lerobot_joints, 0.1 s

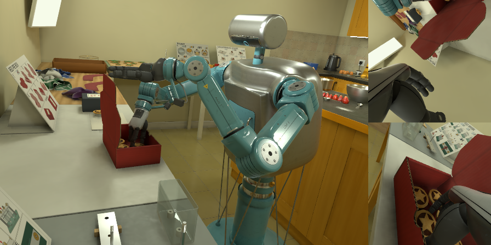R joints 71 26 -57 98 56 -72 9, 567 -45 26, 0 0 -100, 64 77 0, 39, tips 15 10 124, 15 84 126, 7 44 72. L joints 71 31 -27 110 45 -55 -80, 680 153 330, 100 6 0, -6 99 14, 45, tips 15 -17 124, 21 -77 125, 4 -77 125. Torso joints 188. Base. Camera 784 923 458, -36 -88 -31, -93 35 10
{"right_j1.pos": 70.9, "right_j2.pos": 26.0, "right_j3.pos": -57.2, "right_j4.pos": 98.2, "right_j5.pos": 56.1, "right_j6.pos": -71.9, "right_j7.pos": 8.7, "right_grip.pos": 41, "right_thumb_x.pos": 14.7, "right_thumb_y.pos": 9.9, "right_thumb_z.pos": 124.3, "right_index_x.pos": 14.5, "right_index_y.pos": 84.5, "right_index_z.pos": 125.7, "right_middle_x.pos": 6.5, "right_middle_y.pos": 44.0, "right_middle_z.pos": 71.9, "left_j1.pos": 71.0, "left_j2.pos": 30.9, "left_j3.pos": -27.5, "left_j4.pos": 109.6, "left_j5.pos": 44.8, "left_j6.pos": -55.5, "left_j7.pos": -80.0, "left_grip.pos": 47, "left_thumb_x.pos": 15.1, "left_thumb_y.pos": -16.7, "left_thumb_z.pos": 124.2, "left_index_x.pos": 20.9, "left_index_y.pos": -76.9, "left_index_z.pos": 125.1, "left_middle_x.pos": 3.8, "left_middle_y.pos": -76.9, "left_middle_z.pos": 125.0, "t1.pos": 188.1, "forward.pos": 0.0, "left.pos": 0.0, "turn_left.pos": 0.0}

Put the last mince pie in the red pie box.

{"right_j1.pos": 75.9, "right_j2.pos": 26.2, "right_j3.pos": -56.3, "right_j4.pos": 99.0, "right_j5.pos": 60.1, "right_j6.pos": -75.7, "right_j7.pos": 10.1, "right_grip.pos": 41, "right_thumb_x.pos": 14.8, "right_thumb_y.pos": 10.3, "right_thumb_z.pos": 124.3, "right_index_x.pos": 14.6, "right_index_y.pos": 84.0, "right_index_z.pos": 125.7, "right_middle_x.pos": 6.6, "right_middle_y.pos": 43.7, "right_middle_z.pos": 73.8, "left_j1.pos": 70.9, "left_j2.pos": 30.9, "left_j3.pos": -27.5, "left_j4.pos": 109.6, "left_j5.pos": 44.8, "left_j6.pos": -55.4, "left_j7.pos": -79.9, "left_grip.pos": 47, "left_thumb_x.pos": 15.2, "left_thumb_y.pos": -16.4, "left_thumb_z.pos": 124.2, "left_index_x.pos": 20.6, "left_index_y.pos": -76.9, "left_index_z.pos": 125.1, "left_middle_x.pos": 3.8, "left_middle_y.pos": -77.0, "left_middle_z.pos": 125.0, "t1.pos": 188.3, "forward.pos": -0.1, "left.pos": 0.2, "turn_left.pos": 0.0}
